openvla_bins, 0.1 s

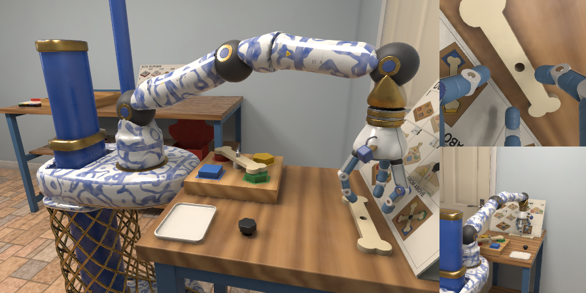R 302 101 558, 3 95 31, -28 -29 92, 54, tips 0 -35 147, 30 17 146, -31 18 147. Base. Camera 336, -2 -95 -31

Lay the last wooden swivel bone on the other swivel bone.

128 134 130 128 128 128 97 128 128 128 128 128 128 128 128 128 128 128 128
